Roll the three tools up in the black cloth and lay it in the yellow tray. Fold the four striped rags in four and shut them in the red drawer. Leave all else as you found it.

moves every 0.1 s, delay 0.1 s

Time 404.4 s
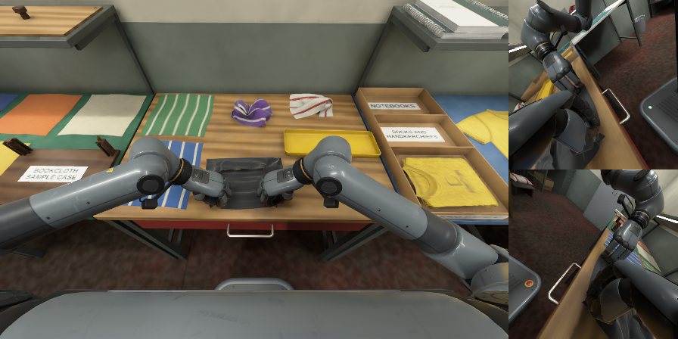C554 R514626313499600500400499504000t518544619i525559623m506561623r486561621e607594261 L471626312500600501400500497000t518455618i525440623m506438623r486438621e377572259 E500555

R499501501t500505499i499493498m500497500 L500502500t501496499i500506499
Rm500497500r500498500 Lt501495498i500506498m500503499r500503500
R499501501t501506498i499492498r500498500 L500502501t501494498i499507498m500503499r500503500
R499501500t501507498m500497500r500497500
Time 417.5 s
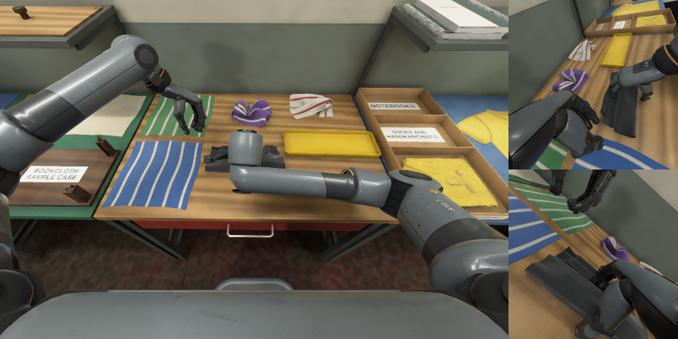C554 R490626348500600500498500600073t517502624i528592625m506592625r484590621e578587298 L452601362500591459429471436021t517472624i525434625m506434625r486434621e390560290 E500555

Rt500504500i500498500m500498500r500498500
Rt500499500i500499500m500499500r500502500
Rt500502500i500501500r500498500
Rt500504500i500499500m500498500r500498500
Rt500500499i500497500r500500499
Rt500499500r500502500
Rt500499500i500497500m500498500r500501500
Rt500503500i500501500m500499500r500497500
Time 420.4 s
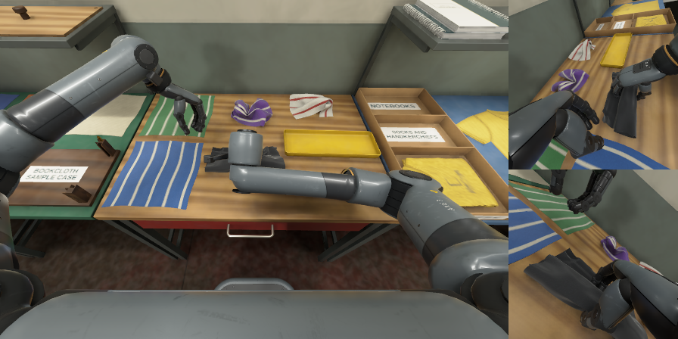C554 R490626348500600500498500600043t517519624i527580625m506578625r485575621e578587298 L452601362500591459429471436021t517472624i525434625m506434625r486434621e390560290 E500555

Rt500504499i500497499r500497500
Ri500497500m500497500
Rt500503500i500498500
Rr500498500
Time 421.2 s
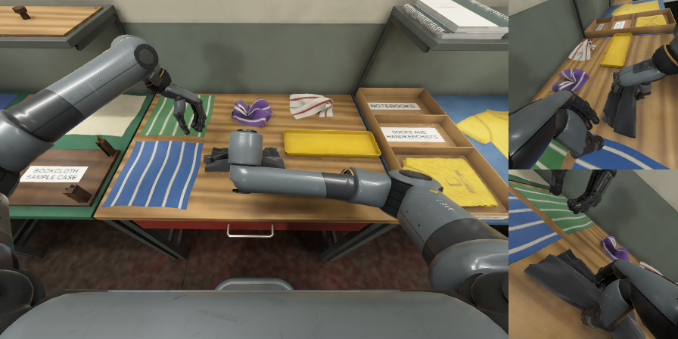C554 R490626348500600500498500600038t517521624i526577625m506575625r485572621e578587298 L452601362500591459429471436021t517472624i525434625m506434625r486434621e390560290 E500555

Rm500498500
R500499500r500498499
R500498500
R500497500
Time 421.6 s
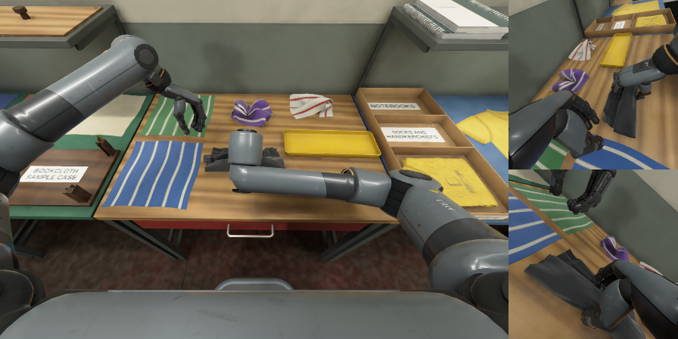C554 R490625348500600500498500600038t517521623i526576625m506574625r485571621e578587298 L452601362500591459429471436021t517472624i525434625m506434625r486434621e390560290 E500555

R500496500r500498500
R501495500
R500495500
R500496500t500505500i500498500m500498500
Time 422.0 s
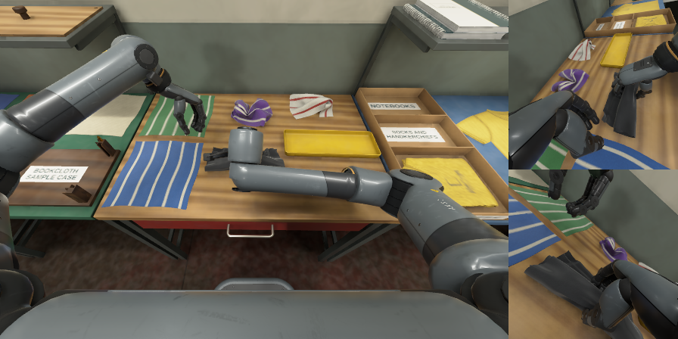C554 R490624348500600500498500600035t517523623i526575625m506574625r485570621e578587298 L452601362500591459429471436021t517472624i525434625m506434625r486434621e390560290 E500555

R500495500i500498500r500499500
R500495500i500497500m500498500r500499500
R500495500t500503499m500497499r500498500
R500496500t500503499i500497499r500497500
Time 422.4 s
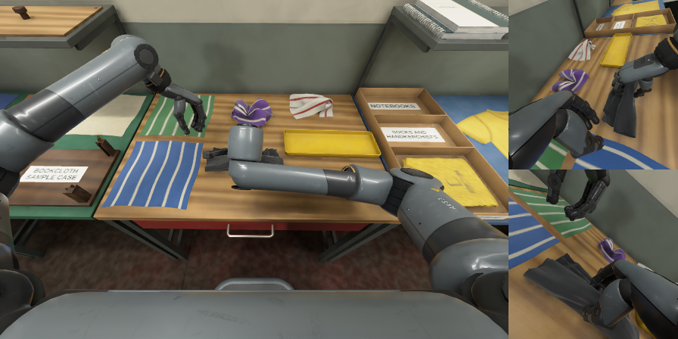C554 R490622348500600500498500600029t517527623i526573625m506572625r485569621e578586299 L452601362500591459429471436021t517472624i525434625m506434625r486434621e390560290 E500555

R500497500t500503500m500498500
hold
hold
Rt500501500i500499501m500498500r500499500
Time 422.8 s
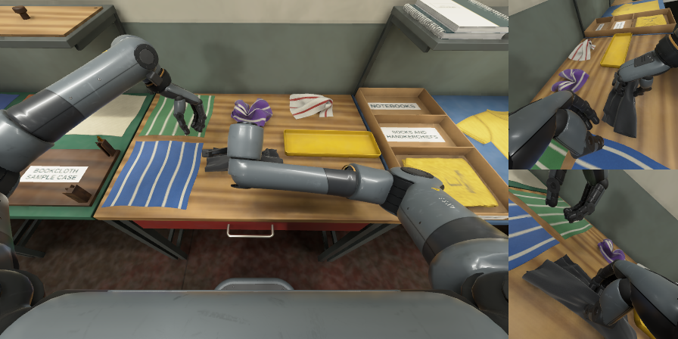C554 R490621348500600500498500600024t517530623i526570624m506569624r486566621e578586299 L452601362500591459429471436021t517472624i525434625m506434625r486434621e390560290 E500555

Rt500502500
Ri500498500r500498500
Rt500502500i500497500m500498500r500498500
Rt500502500m500498500r500498500
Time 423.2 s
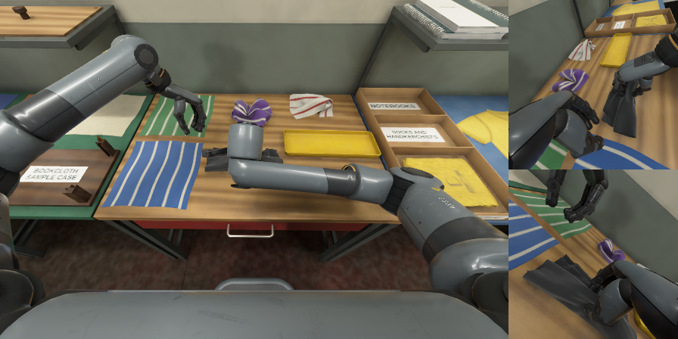C554 R490621348500600500498500600020t517531623i526569624m506567624r486565621e578586299 L452601362500591459429471436021t517472624i525434625m506434625r486434621e390560290 E500555

Ri500498500m500498500r500498500
Rt500503499i500498499m500498499r500498500
Rr500498500
Ri500499500m500498500r500498500
hold
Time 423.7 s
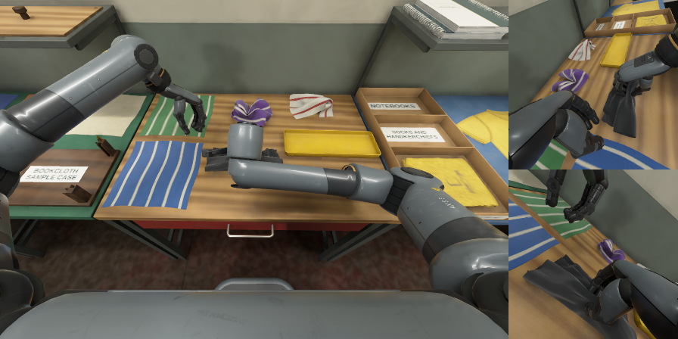C554 R490621348500600500498500600014t517534622i525566624m506565624r486562621e578586299 L452601362500591459429471436021t517472624i525434625m506434625r486434621e390560290 E500555

hold
Ri500499500
hold
Rt500493502i500505501m500506501r499507501
Rt500481502i501514501m500515501r499511501
Rt500476501i502518500m500517500r499516500
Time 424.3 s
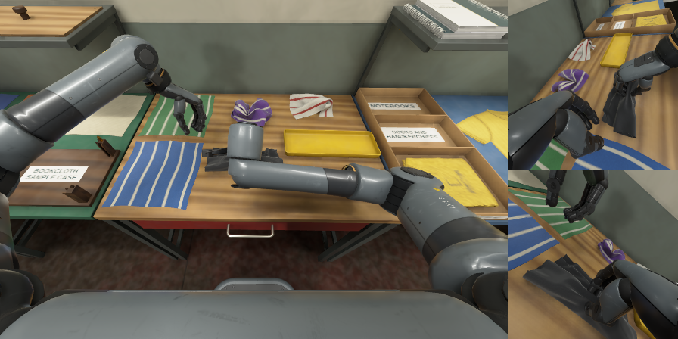C554 R490621348500600500498500600015t517534623i525566624m506565624r486562621e578586299 L452601362500591459429471436021t517472624i525434625m506434625r486434621e390560290 E500555

Rt500481500m500515500r498518499
Rr499512499
Rr499507500
Ri500501500r500502500
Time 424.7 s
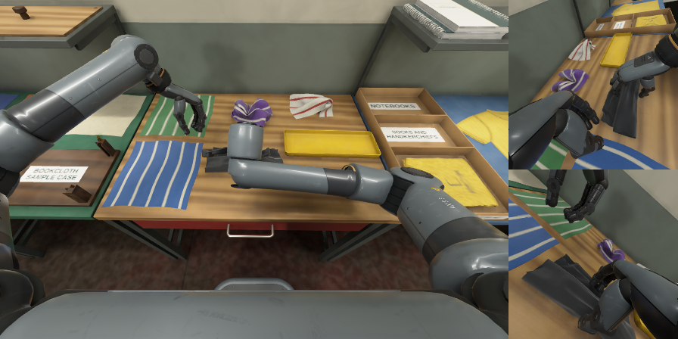C554 R490621348500600500498500600057t517510624i527583625m506584625r484583621e578586299 L452601362500591459429471436021t517472624i525434625m506434625r486434621e390560290 E500555

hold
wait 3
R500498500 L501500499501499500500t500502500i500498500m500498500r500498500
R500497499i500501500r500501500 L501500498502497500500i500499500r500499500
R501495499 L502501497503495500500t500507500i501494500m500494500r499494500
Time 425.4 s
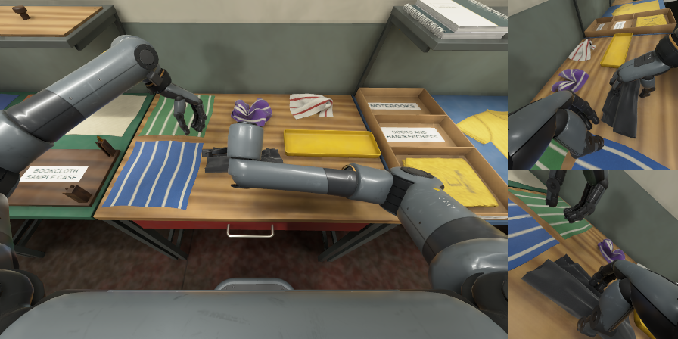C554 R490621348500600500498500600060t517508624i527584625m506585625r484585621e578586299 L452601362500592460429472435022t517472624i525434625m506434625r486433621e389560290 E500555

R501493500t500499500i500502500m500501500r500502500 L503501496504493500500t500502500i500499500m500499500r500499500
R502493500i500501500r500501500 L503501496504492500500t500506500i501495500m500495500r500495500
R503493500t500498500i500502500m500502500r500502500 L503502495505492501500t500501500i500499500m500499500r500499500
R504493500 L504502494505491501500t500506500i501494500m500494500r499494500e491495489
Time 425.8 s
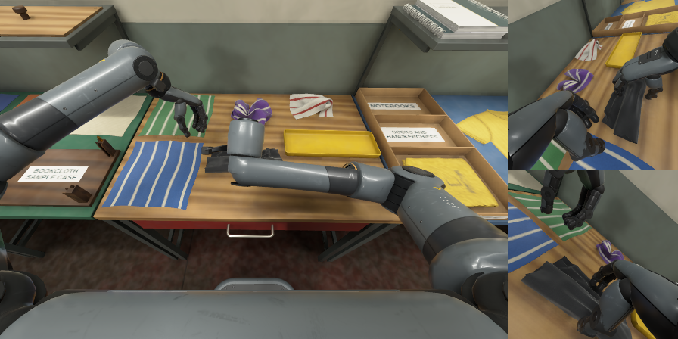C554 R490618348500600500498500600061t517508624i527586625m506586625r484586621e578585299 L453602360504594465436475427031t517477624i526430625m506430625r485429621e386560286 E500555

R504493499t500497500i500502500m500503500r500502500e504495502 L505503493505491501500t500501500i500499500m500499500r500499500
R505493499 L505504493506490501500t500506500i501494500m500494500r500495500
R507493500t500497500i500502500m500502500r500502500 L505505493506489501500t500501500i500499500m500499500r500499500
R509494499i500502500m500502500r500502500 L505506492506488502500t500506500i501494500m500494500r499494500
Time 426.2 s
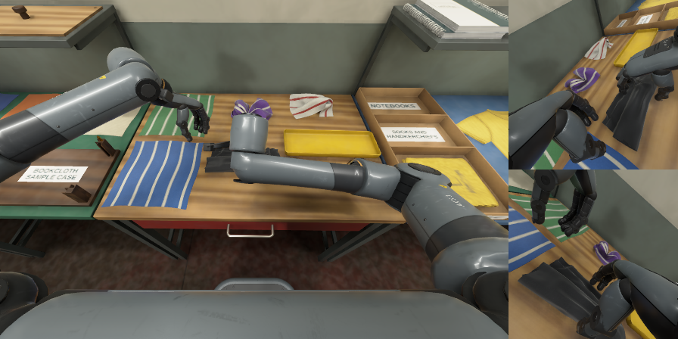C554 R492615348500600500498500600066t517505624i527588625m506588625r484588621e580584300 L455603358506596474448481417040t517481624i526425625m506425625r485425621e383558281 E500555

R511495499500501500500t500498500i500503500m500502500r500503500 L506506491506488502500t500501500i500499500m500499500r500499500
R512497499t500497500i500503500m500503500r500503500 L508507490507487502500t500506500i501494500m500494500r499494500
R514498499i500503500r500503500 L508508489506486503500t500501500i500499500m500499500r500499500
R517499499t500496500i500503500m500504500r500504500 L508508489506486504500t500506500i501494500m500494500r499494500
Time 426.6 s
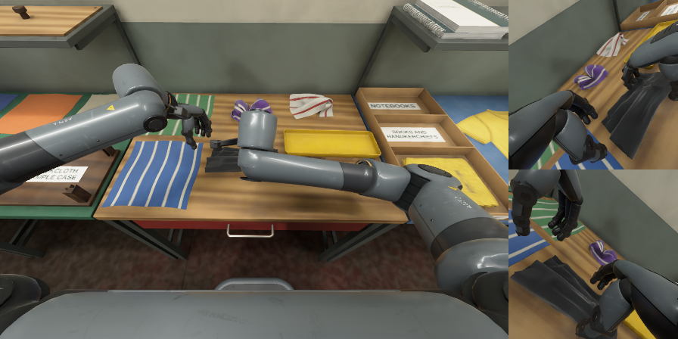C554 R497613348500600500498500600072t517503624i528591625m506591625r483591621e583583298 L458606355507599485465488407048t516485624i526421625m506421625r485421621e380559276 E500555

R522500499i500503500 L508508490506487504500t500502500i500499500m500499500r500498500
R527501499500501500500t500496500i500503500m500504500r500503500 L508509491505488503500t500507500i501494500m500494500r499494500
R529501498i500503500r500503500e525494485 L507509491504489503500t500503500i500498500m500498500r500498500
R529501497t500497500i500503500m500503500r500503500 L506509492504490503500t500507500i501493500m500493500r499493500
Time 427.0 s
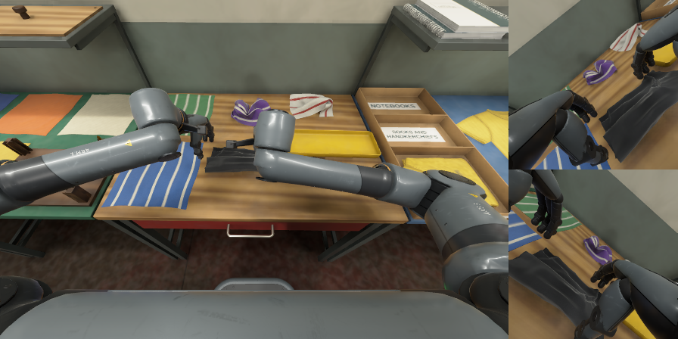C554 R506613347500600500499500600080t517498624i528595625m506595625r483595621e592583294 L461609351504600494485495401058t516490624i527416625m506416625r484416621e381564276 E500555

R527502498500501500500t500498500i500503500m500503500r500503500 L506508492503492502500t500511500i501489500m500489500r499489500
R521502499t500498500 L504506494502494502500t500512499i501488499m500488499r499488500
R514502499 L502504497501496502500
R507501499 L501503499m500497500
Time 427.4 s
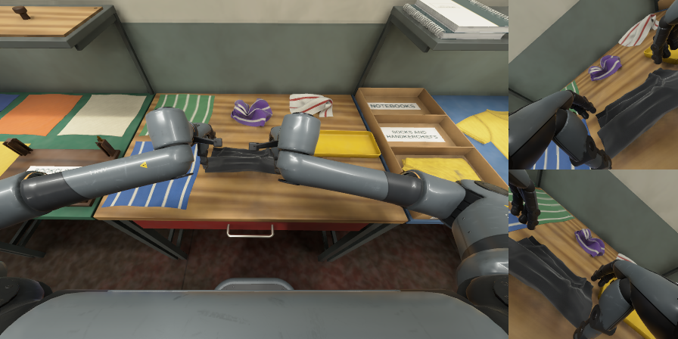C554 R518614346500600500500500600088t516495624i528599625m506599625r483599621e602580286 L463613347500600500499500400084t516503624i528403625m506403625r483403622e384569277 E500555

hold
L500500500500500500500
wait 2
Lt501501500i500499500m500499500r500502500
Lt501503500i500497500m500497500r502519498
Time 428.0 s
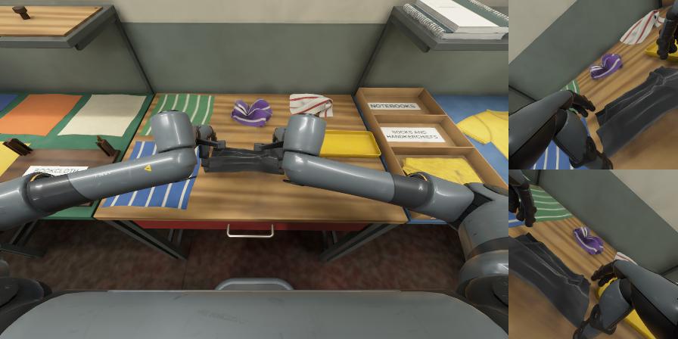C554 R519614346500600500500500600088t516494624i528599625m506599625r483599621e603580285 L464614347500600500500500400087t516505623i528401624m506402625r483401621e384570277 E500555

Lt500506500i501495500m500494500r504545484
Lt500506499i500495499m500493500r504551460
Li500496499r502534451
Lr500512465
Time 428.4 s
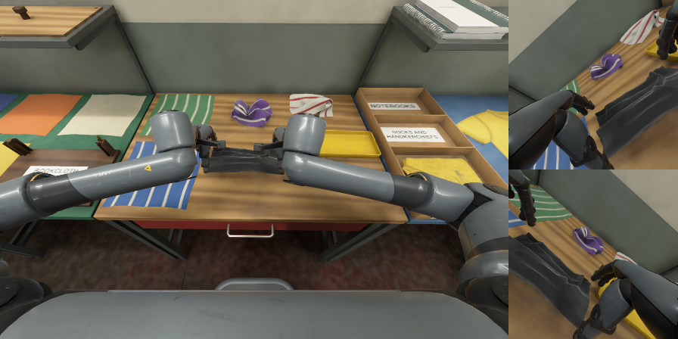C554 R519614346500600500500500600088t516494624i528599625m506599625r483599621e603580285 L464614347500600500500500400096t517512622i529395624m506395625r487455592e384570277 E500555

hold
Lr500500495
hold
Ri500501500r500499500
Rt500497500i500504500m500503500r502482498
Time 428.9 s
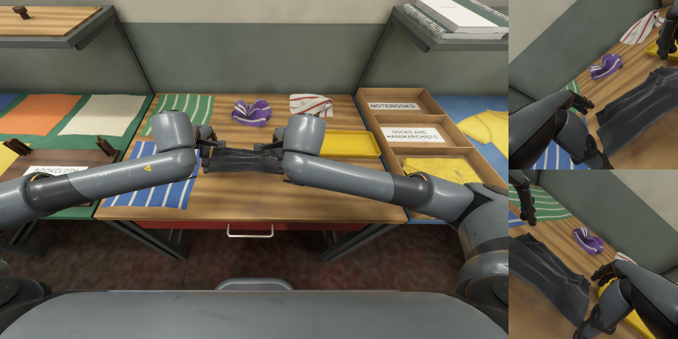C554 R519614346500600500500500600088t516494624i528599625m506599625r483599621e603580285 L464614347500600500500500400096t517513622i529393623m506394625r487459567e384570277 E500555

Rt500495499i501506499m500506500r504453482
Rt501494499i501505499m500507500r504447458
Rm500505499r502467453
Rr500489470
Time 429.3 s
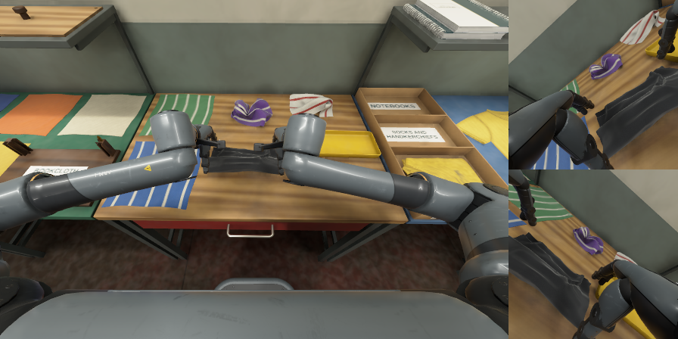C554 R519614346500600500500500600096t517490623i529604624m506605625r487551601e603580285 L464614347500600500500500400096t517513622i529393623m506394625r487459566e384570277 E500555

Rr500498489
Rt500499500r500499494
hold
Rt500501500i500499500m500499500 Lt500499501i500501501
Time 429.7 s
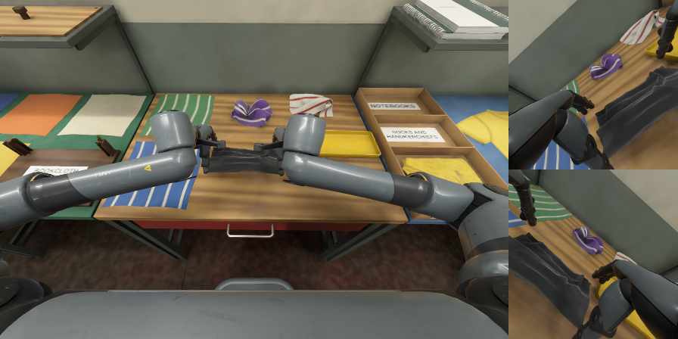C554 R519614346500600500500500600096t517487622i529606624m506607624r487540570e603580285 L464614347500600500500500400096t517513622i529393623m506394625r487459566e384570277 E500555

Lt500495502i500503501m500502500r500500499
Rt500503501i500498501m500496500 Lt500498501m500503500r500501500
R500501500 L500501500t500498501i500503501m500504500r500500501
R500502500t500506502i500499500m500496501 L500502500t500496501i499506501r500500501
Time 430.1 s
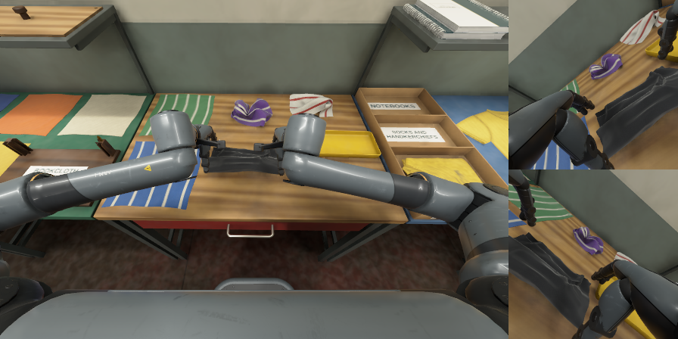C554 R519614346500600500500500600096t517489622i529601625m506605624r487540567e603580285 L464614347500600500500500400096t517509623i529396624m506395625r487460566e384570277 E500555

R500503500t500506501i500499500m500499500 L500503500m500504500
R500503500t500508502i500498501m500498501r500500498 L500503500t500497501i500502500m500502500
R500505500t499502500i500498500m500497500r500501500 L500505500t500501500m500500499
R500506500t499503500i500496500m500495500 L500507499t500496500i500504500m500504500
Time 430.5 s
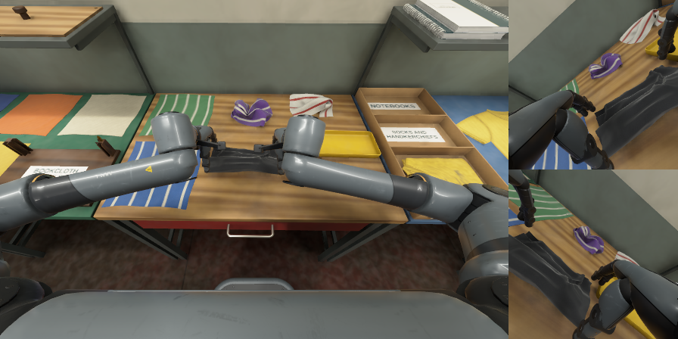C554 R519615346500600500500500600089t517496624i529601625m506602625r487540566e603581285 L464615347500600500499500400089t517506624i528402625m506400625r487460567e384570277 E500555

R500508500t500502499r500500501 L500508499t500497500m500505500
R500509500i500497500m500495500 L500509500t500494499m500506500
R500509500t500502500i500497500m500495500 L500510500t500498499i500503499m500505500
R500508500t500503500i500497500m500495500 L500509500t500497500i500503500m500505500
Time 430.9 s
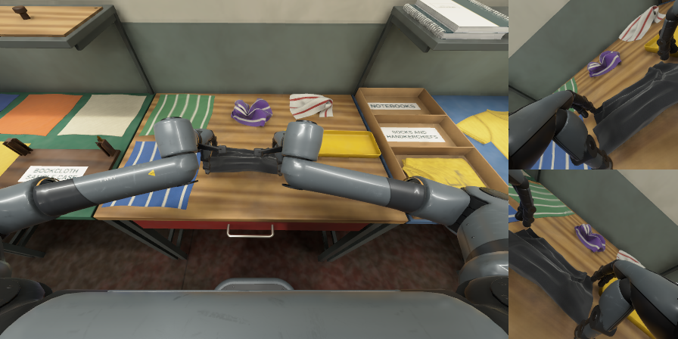C554 R519618346500600500500500600081t517499624i528596625m506596625r487540567e602582284 L464618347500600500500500400080t517502624i528406625m506404624r487460567e384572277 E500555

R500507500i500497500 L500507500t500496500i500504500m500505500
R500505500t500501500i500501500m500499500 L500505500t500494500i500502500m500502500r500500499
Rt500504500i500499500m500497500r500500498 Lt499500500i500500499r500500499
Rt499500500m500499500r500500499 Lt500499500i500501500m500502500r500501500
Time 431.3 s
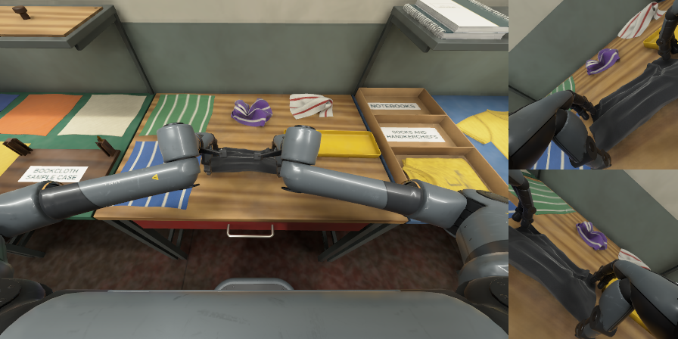C554 R519621346500600500500500600074t517502624i528593625m506592625r487540567e602583283 L464621347500600500499500400070t517496624i528410625m506410624r487460567e385573276 E500555

Rt500502500i500500499m500499500 Lm500501500r500500501
Rt500499500i500499500m500501500r500500501 Lt500499500
Rt500499500i500499500
R501501500 L500502500
R501503500 L500504500
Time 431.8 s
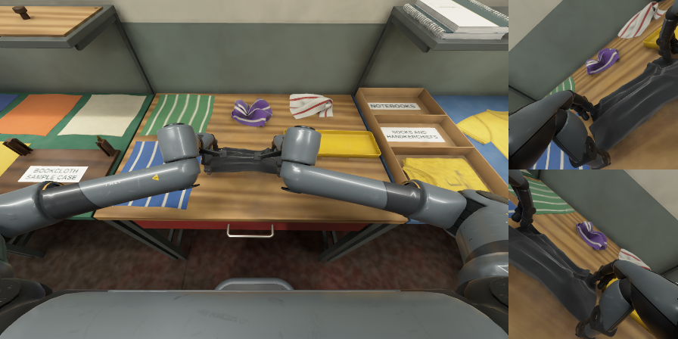C554 R519622346500600500500500600072t517503624i528592625m506591625r487540567e602583283 L464622347500600500499500400069t517496624i527411625m506411624r487460567e385573276 E500555

R500506500 L500506500
R500508500 L500507500
R500508500 L500507500
R500507499e501499500 L500507500
